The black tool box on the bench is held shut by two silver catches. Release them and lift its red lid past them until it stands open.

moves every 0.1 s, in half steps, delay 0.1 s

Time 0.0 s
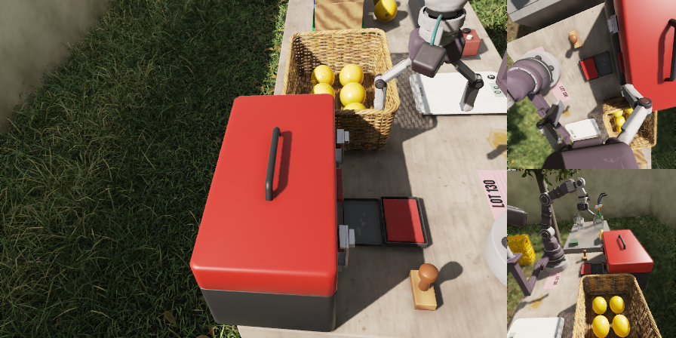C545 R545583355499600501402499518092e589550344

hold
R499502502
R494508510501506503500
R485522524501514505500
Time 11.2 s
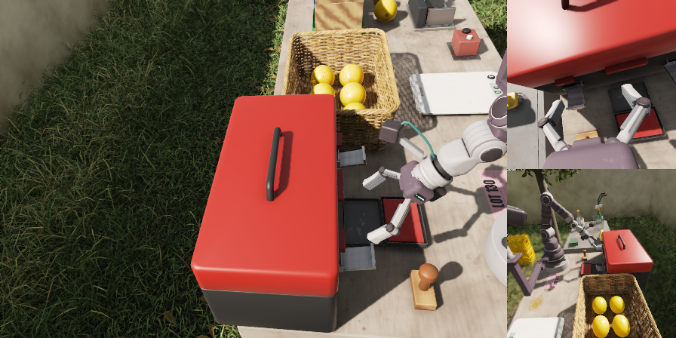C545 R529622348433574508513500599091e590550344

R494492567
R497496540501500505500
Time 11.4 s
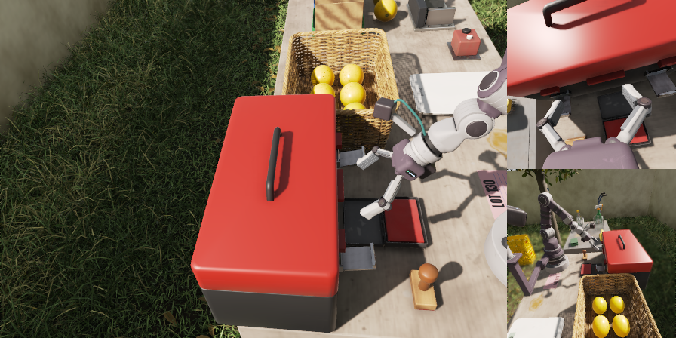C545 R528621355432573508513500599091e590550347

R499498518
hold
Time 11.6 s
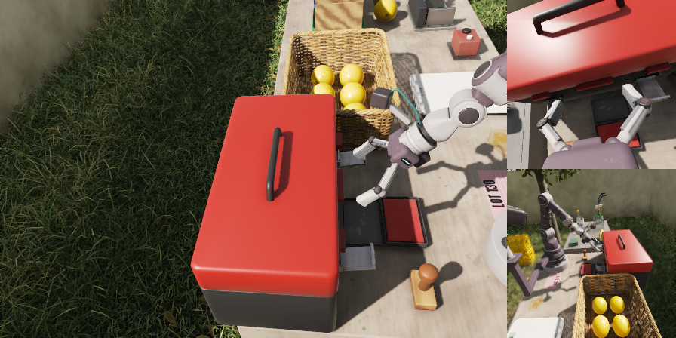C545 R528620361430571509512500599091e590550348

R499500502
hold
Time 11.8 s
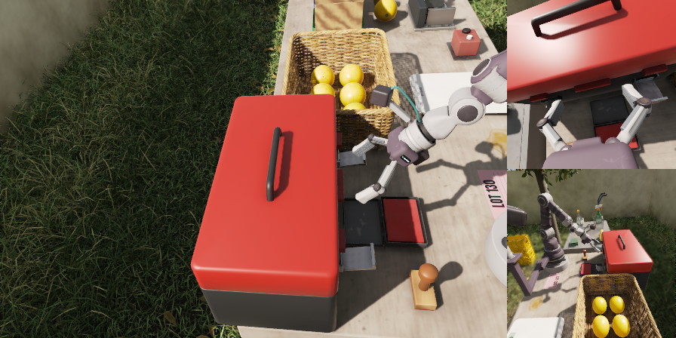C545 R527620362430570509512500599091e590551349

hold
R490512501
R479524504
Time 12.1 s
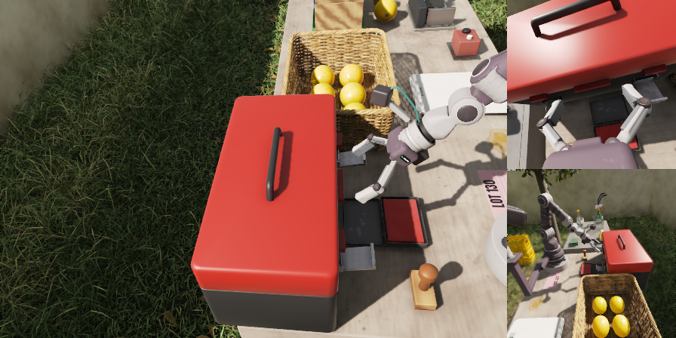C545 R527620362430570509512500599091e590551349

R475528503
R477524503
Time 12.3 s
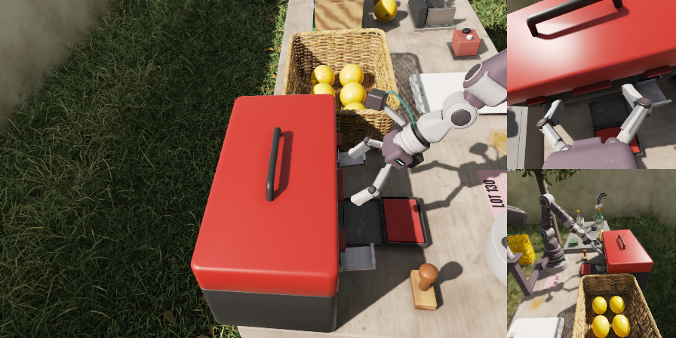C545 R525623362430570509513500599091e588552350

R486516501
R490510501
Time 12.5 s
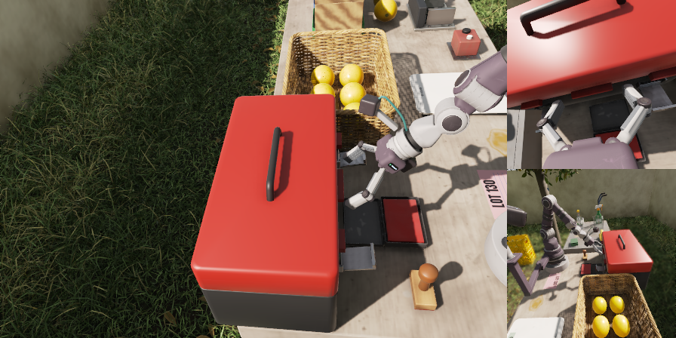C545 R524624363430570509512500599091e585553352

hold
hold
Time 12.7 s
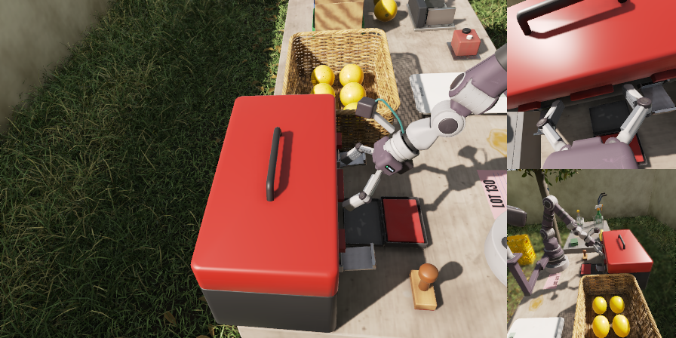C545 R523625363430570509513500599092e584554353

hold
R500500500500500500466
hold
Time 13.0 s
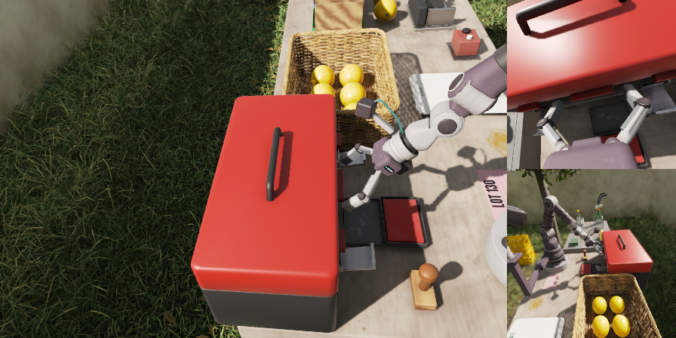C545 R522626363430570509513500599092e584554353

hold
hold
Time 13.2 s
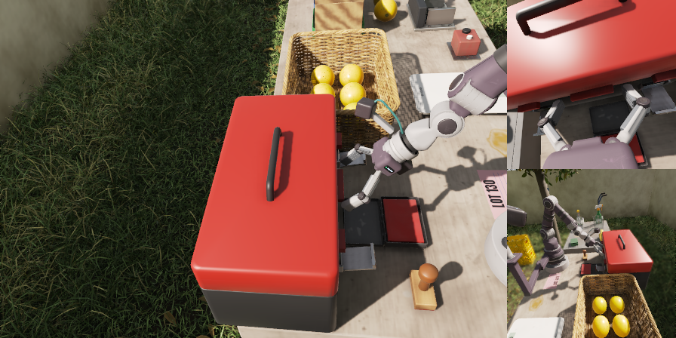C545 R522626363430570509513500599088e584554353

hold
hold
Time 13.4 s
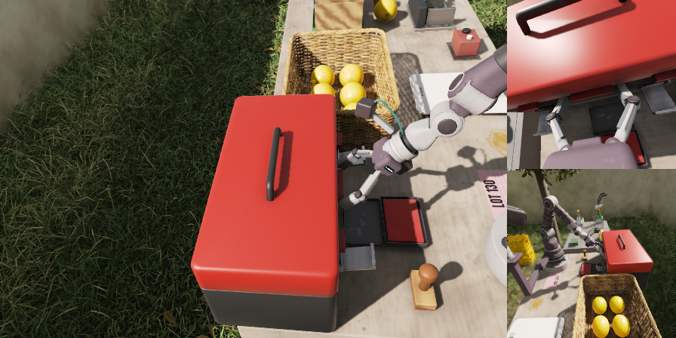C545 R522626363430570509513500599072e584554353

hold
hold
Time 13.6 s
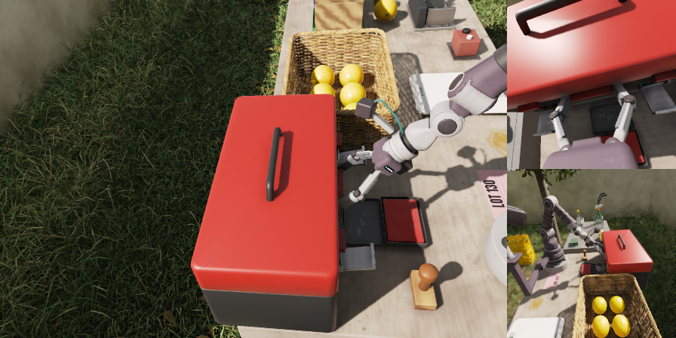C545 R522626363430570509513500599070e584554353

hold
R505494499
R511488497
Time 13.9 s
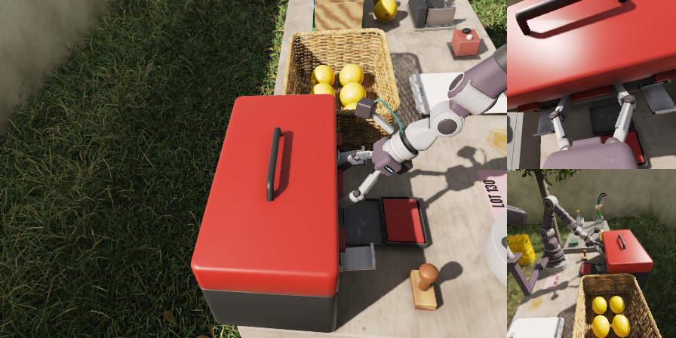C545 R522626363430570509513500599070e584554353

R523474497
R533460496
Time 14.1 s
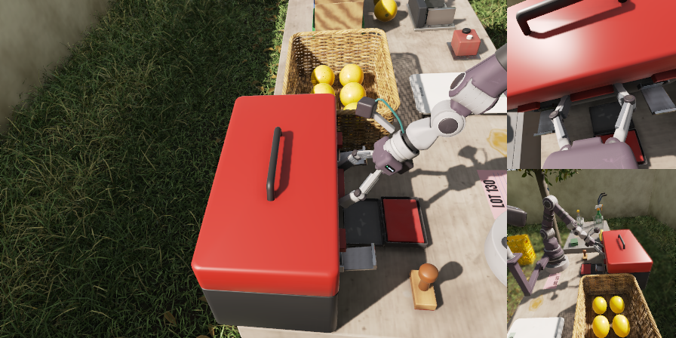C545 R523625363430571509513500599070e584553353

R534446497
R527434498
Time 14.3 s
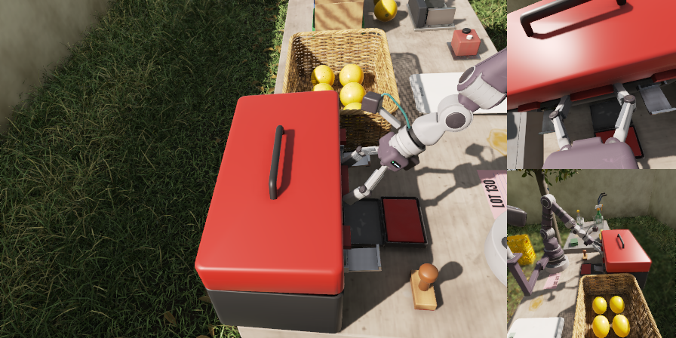C545 R525622362430570509512500599070e588552351

R510424499
R492414502
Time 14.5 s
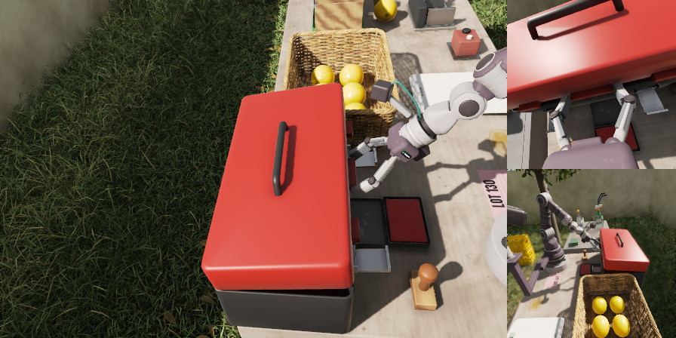C545 R528617362430571509512500599070e593550347

R472406504500500504500
R455402505501500510500
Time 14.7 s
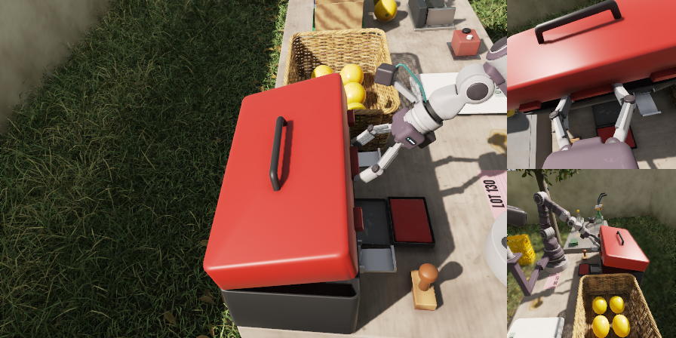C545 R528610362430571509513500599070e597549343

R442404507501500517500
R432408508503498523500
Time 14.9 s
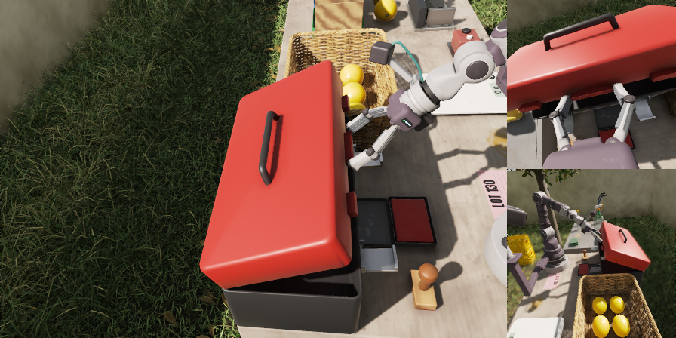C545 R526604362430570510513499599070e598548341

R424416510501498526500
R417424510503498530500
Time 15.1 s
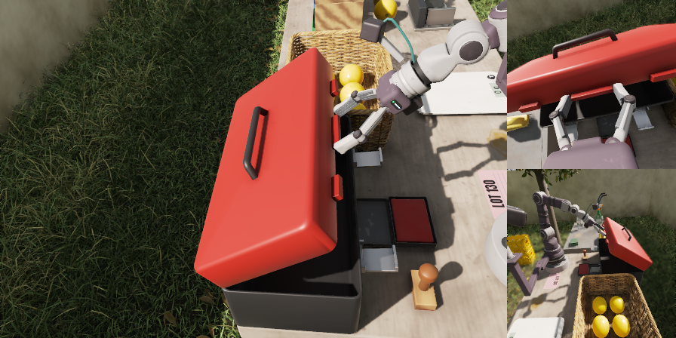C545 R521595363426567510513499599070e597549342

R409434510504500533500
R404442512503500534500
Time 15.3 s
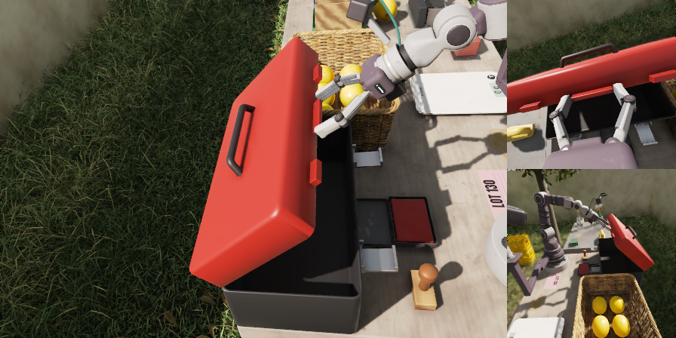C545 R512586364420559510512500599070e594549344

R398452513504500535500
R394462513503500537500
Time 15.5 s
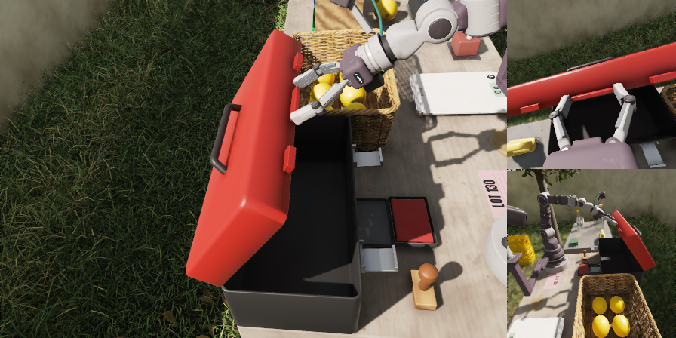C545 R504581365415551511512500599070e590550347

R391472513504500540500
R390482515504500540500
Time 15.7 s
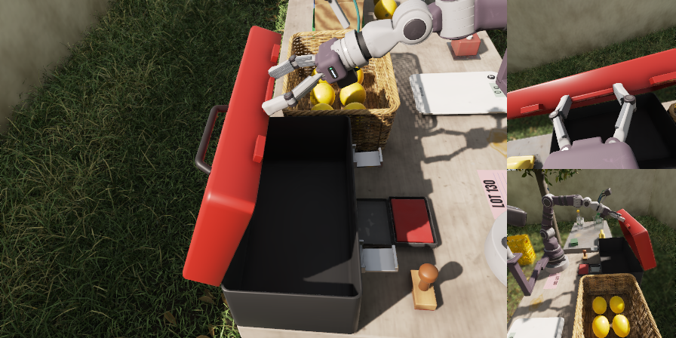C545 R495577366410542511512500599070e584553350

R394492513505498538500
R404500512504498535500
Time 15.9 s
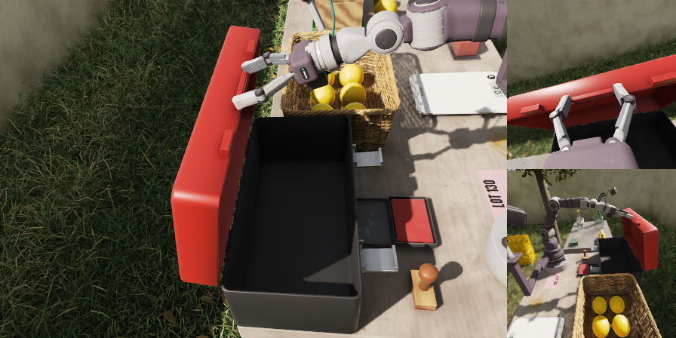C545 R485575367406531512513500599070e577557352

R419506509503500530500
R436508508503500525500
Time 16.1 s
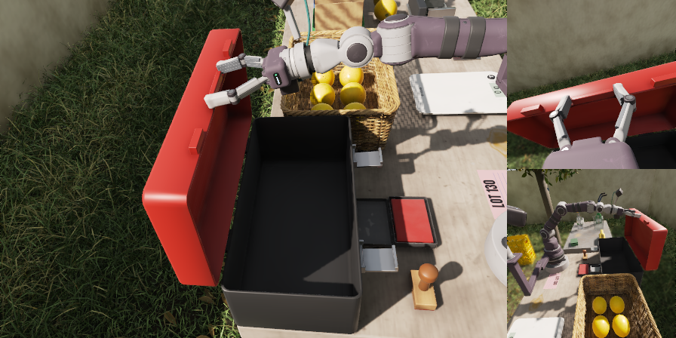C545 R477574368403520512512500599070e570564354

R456508506503500518500
R472506504502500513500
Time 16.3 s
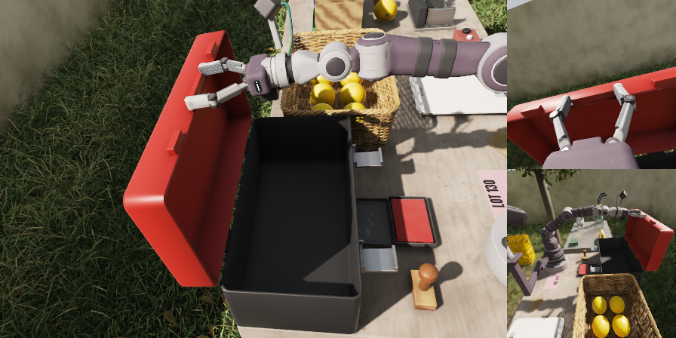C545 R472575369402514512512500599070e564571354

hold
R495502501
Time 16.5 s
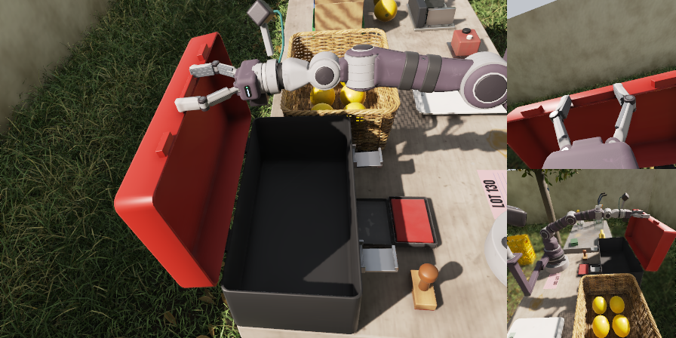C545 R468576370401508512512500599070e561576354

hold
hold
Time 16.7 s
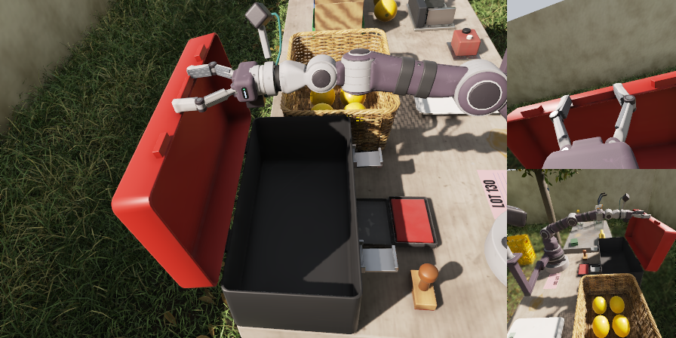C545 R467576370401507512512500599070e560577354

R500500500500500500510
hold
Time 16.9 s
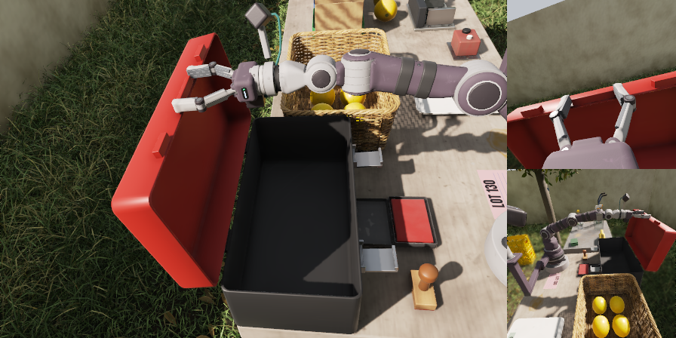C545 R467576370401507512512500599070e560577354

hold
hold
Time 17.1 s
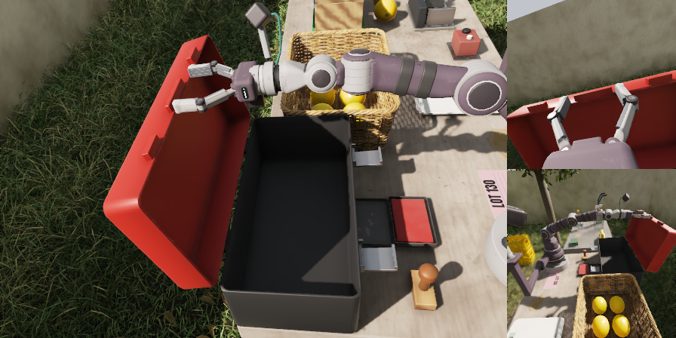C545 R467576370401507512512500599074e560577354

R502500501500500500512
R517500499499500495500
